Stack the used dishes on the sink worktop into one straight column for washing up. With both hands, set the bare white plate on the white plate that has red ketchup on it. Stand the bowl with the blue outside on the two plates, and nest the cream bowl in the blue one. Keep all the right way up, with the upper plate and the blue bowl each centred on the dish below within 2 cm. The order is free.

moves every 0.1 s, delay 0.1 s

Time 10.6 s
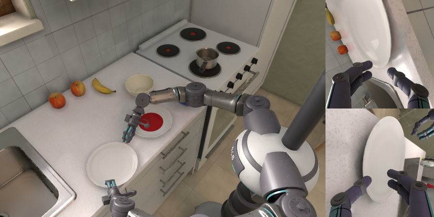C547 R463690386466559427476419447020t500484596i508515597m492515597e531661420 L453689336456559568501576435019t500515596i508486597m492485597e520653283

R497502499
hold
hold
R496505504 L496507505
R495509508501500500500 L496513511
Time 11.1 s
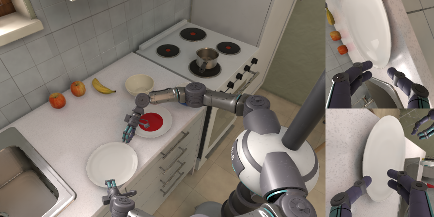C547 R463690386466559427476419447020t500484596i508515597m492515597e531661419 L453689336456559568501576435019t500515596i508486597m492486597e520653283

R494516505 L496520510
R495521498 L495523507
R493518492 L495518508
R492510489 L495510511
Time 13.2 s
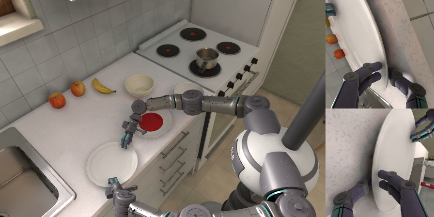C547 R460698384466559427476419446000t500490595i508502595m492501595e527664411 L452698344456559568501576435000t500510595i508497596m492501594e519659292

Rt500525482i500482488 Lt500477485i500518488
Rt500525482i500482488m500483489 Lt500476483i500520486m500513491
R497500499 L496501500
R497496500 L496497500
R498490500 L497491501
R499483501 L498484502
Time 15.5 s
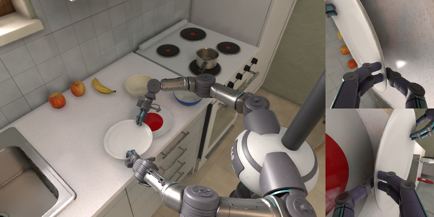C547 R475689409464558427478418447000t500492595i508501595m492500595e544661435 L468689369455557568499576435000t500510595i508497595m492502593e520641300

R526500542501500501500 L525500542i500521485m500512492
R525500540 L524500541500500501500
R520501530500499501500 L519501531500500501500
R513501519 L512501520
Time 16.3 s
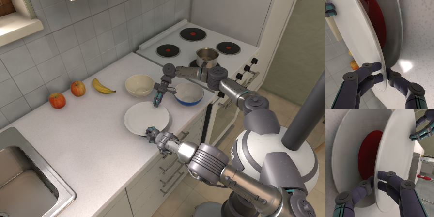C547 R492689436463557427480418446000t500492595i508501595m492500595e557659444 L484689396453556569497577436000t500510595i508497595m492502593e527635324

R504511506499500494500 L506512506499501494500e504512513
R502509502500500495500 L503509502499501496500e505507512
R501505498 L502506499499500498500e506502512
R500502497500500499500 Le506500511
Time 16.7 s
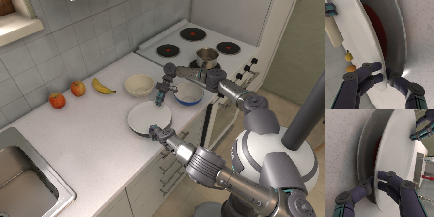C547 R494693440467559426474419447000t500492595i508501595m492500595e555661443 L487692399457560568502576435000t500510595i508497595m492502593e526640325

hold
hold
hold
Rt500514493i500490494m500491495 L500502497t500487493i500512493m500506496
Rt500501500i500499500m500499500 Lt500501500i500501500m500501500e505500509
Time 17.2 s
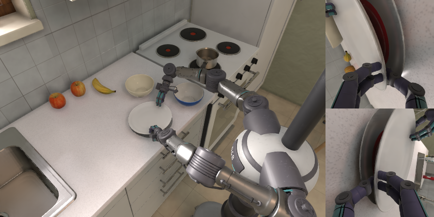C547 R494693440467559426474419447000t500492595i508501595m492500595e555661442 L487693399458560568502575434000t500510595i508497595m492502593e526640325

Rt500499500i500501500m500501500 Li500499500m500499500
Le505500509
Rt500500499i500501500m500501500 L500501497t500499499i500498500m500498500e504501508
R500501499i500502500m500502500 L500500496t500500499i500498500m500498500e503500505
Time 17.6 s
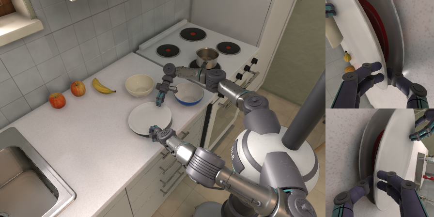C547 R494693439467559426474419447002t500488596i508502595m492501595e555661442 L487693399457560568502575434003t500513596i508496596m492501593e526640324

R502499503t500497499i500506500m500506500 L500500492t500504500i500494501m500494501
R504497507t500492500i500512501m500513501 L501498487t500508500i500489501m500486502
R505493509t500491500i500512501m500513501 L501494484t500508500m500486503
R506488509t500492500m500511501 L501488483t500506500i500492500m500488502
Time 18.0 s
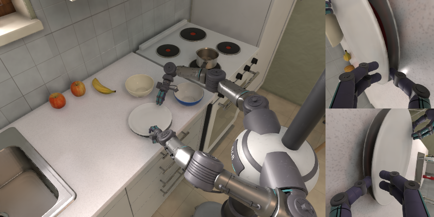C547 R495692442467559426474419447015t500483595i508509596m492508595e554660442 L487692396457560568502575434016t500519596i508489596m492493595e524639319

R508479507t500498500i500505501m500506501 L501479484t500502500i500496500
R509470505500501499500t500501501 L500472482t500498500e508471495
R508468502498504495500t500504501 L499473472t500496500
R506473500495508489500t500504500i500501500 L498477462t500496500
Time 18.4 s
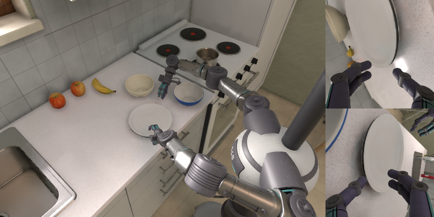C547 R498681447467559426472419448026t500479596i508516597m492516596e557655444 L488682389457560568502575434026t500521596i508484596m492484596e525629310

R503485498492515481500t500503500m500501500 L497481454
R501495498489521474500 L497484454
R501500497485526467500 L497489465
R500501497483530462500 L497494478
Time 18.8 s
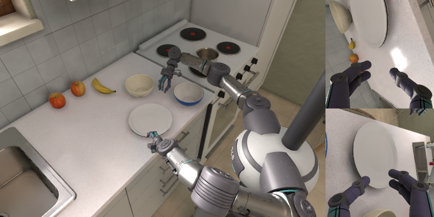C547 R499675447467559426438427469023t500482596i508516597m492517597e557653444 L487674371457560568502575434023t500518596i508484596m492484596e527621296

R500502497482532459500 L498498489
R500502497482533458500 L498500496
R500501497482534458500
R500501497482534458500
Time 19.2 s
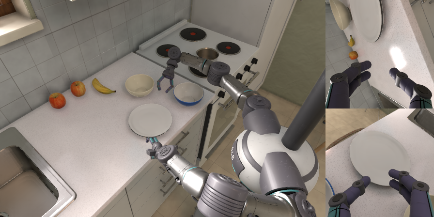C547 R499676447468559426407467515023t500482596i508517597m492517597e557652444 L487672367457560568502575434023t500518596i508484596m492484596e528619294

R500501497481534458500
R500501497481534457500
R500501497481534457500e501503500
R501501497482533458500 Le501498509
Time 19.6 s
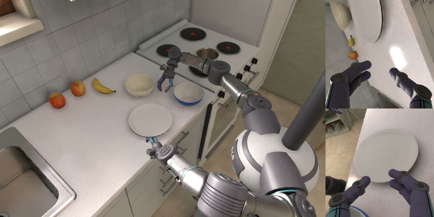C547 R499675447467559426433540562023t500482596i508517597m492517597e557652444 L487672368457560568502575434023t500518596i508484596m492484596e529619294

R501501497482532459500
R500501496483531461500
R500501496485528465500
R500501498488524472500e504503502
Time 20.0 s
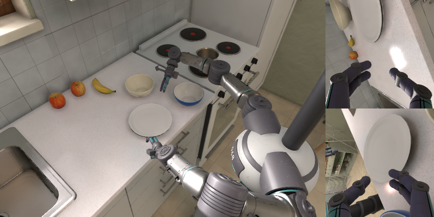C547 R499676447467559426499578563023t500482596i508517597m492517597e557651444 L487672368457560568502575434023t500518596i508484596m492484596e528619294

R501501499496519485500
R504500500504515496500
R512497503509514501500
R519496506510515503500
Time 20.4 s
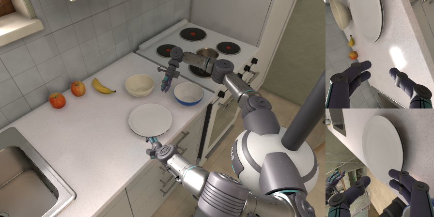C547 R500675448459563434529578556023t500482596i508517597m492517597e568651448 L487672368457560568502575434023t500518596i508484596m492484596e529619294

R525496510510515503500
R530496513510515503500e549503503
R532498514510515503500e549501499 Le499499507
R532500514510514502500
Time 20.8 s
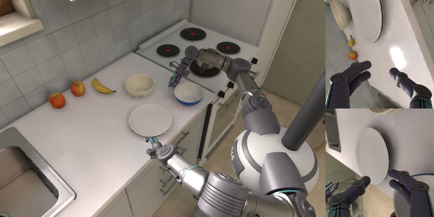C547 R512673454443568455538571559023t500482596i508517597m492517597e588652449 L487672368458560568502575434023t500518596i508484596m492484596e528619294

R532501514510514502500
R531501514510515503500
R531502514510515503500
R531503514510514502500
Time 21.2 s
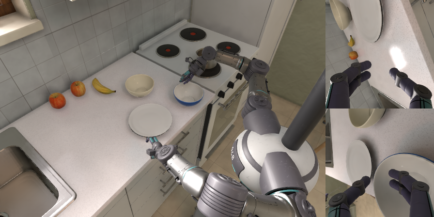C547 R524673461434571476547565560023t500482596i508517597m492517597e601652447 L487672368457560568502575434023t500518596i508484596m492484596e528619294

R531505514510514502500
R530507514509513502500
R526507512508512502500
R520507509506510502500
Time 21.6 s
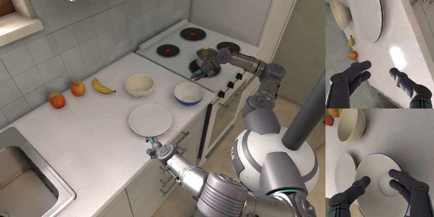C547 R539675469428569503558558558023t500482596i508517597m492517597e618652438 L487672368457560568502575434023t500518596i508484596m492484596e528619294

R512505505504507501500
R505503502503504500500
hold
hold
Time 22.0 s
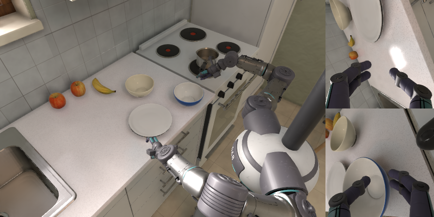C547 R544677472428568513562555555023t500482596i508517597m492517597e621652435 L487672368457560568502575434023t500518596i508484596m492484596e528619294

R498500497
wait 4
R499499497 L498500498
hold
hold
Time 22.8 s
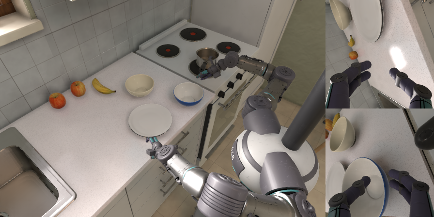C547 R545676471428568513562555556023t500482596i508517597m492517597e621652435 L487672367457560568502575434023t500518596i508484596m492484596e528619294

hold
R497503498
R496506497
R495512494
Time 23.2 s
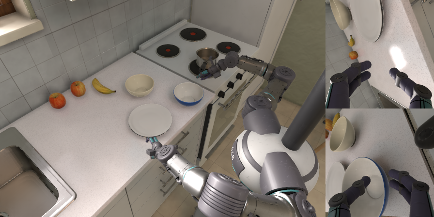C547 R544678471428568513562555556023t500482596i508517597m492517597e621652435 L487672367457560568502575434023t500518596i508484596m492484596e528619294

R493518492
R492521491
R492521491
R494515493e498510501
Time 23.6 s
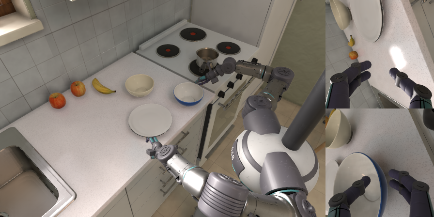C547 R542686469428568513562556556023t500482596i508517597m492517597e621653435 L487672367457560568502575434023t500518596i508484596m492484596e528619294

R496508495e499511500
R497504497e501508499
hold
hold
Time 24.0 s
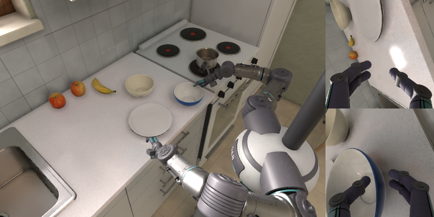C547 R541688468428568513562556556023t500482596i508517597m492517597e621654436 L487672367457560568502575434023t500518596i508484596m492484596e528619294

hold
Rt500504500i500497500m500497500
Rt500505500i500495500m500495500
Rt500505500
Rt500505500i500495500m500495500
Rt500505500i500495500m500495500
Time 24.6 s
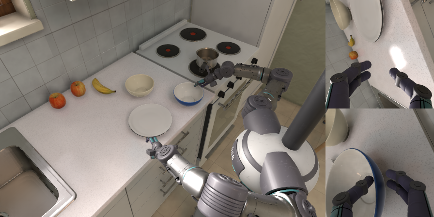C547 R541688468428568513562556556013t500488596i508512597m492512597e621654436 L487672367457560568502575434023t500518596i508484596m492484596e528619294

Rt500505500i500495500
Rt500505500i500495500m500495500
Rt500500499i500495500m500501500
Rt500500499i500495500m500501500
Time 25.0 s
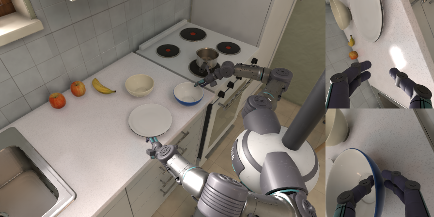C547 R541688468428568513562556556007t500490597i508507597m492510597e621654436 L487672367457560568502575434023t500518596i508484596m492484596e528619294

Ri500495500
Rt500513494i500493496m500490496
Rt500523487i500486491m500481491
Rt500528479i500482486m500475486
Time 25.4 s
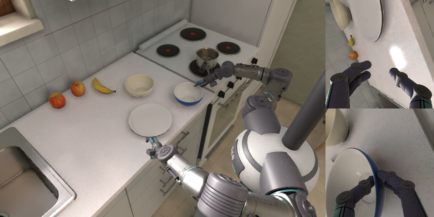C547 R541688468428568513562555556002t500492595i508501595m492510597e621654436 L487672367457560568502575434023t500518596i508484596m492484596e528619294

Ri500484489
R497498497t500526480m500475485
R497494496t500525481m500474485
R496486496m500474484
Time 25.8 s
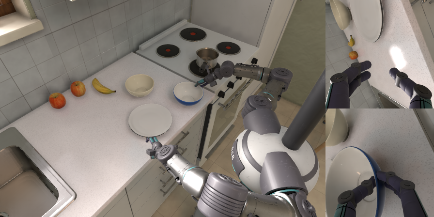C547 R541687468428568513562555556001t500494595i508500595m492511597e620654436 L487672367457560568502575434023t500518596i508484596m492484596e528619294

R496476496
R496475495
R496480495
R497489497
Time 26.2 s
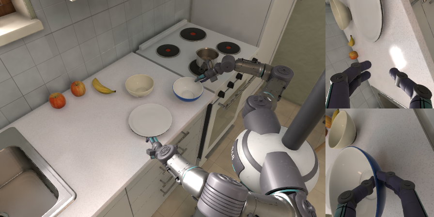C547 R540678467428568513562555556001t500493595i508500595m492511597e620651436 L487672367457560568502575434023t500518596i508484596m492484596e528619294

R498495498i500485490m500473483
R498499497 L498501499
R498500497
hold
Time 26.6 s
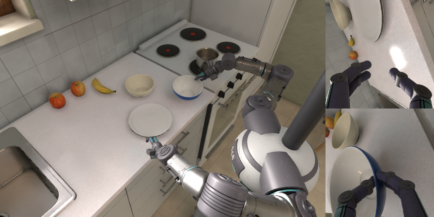C547 R540677467428568513562555556001t500493595i508500595m492511597e620651436 L487672368457560568502575434023t500518596i508484596m492484596e528619294

R497500497
R495500496i500486491
R489499491499498500500
R480499485499496500500
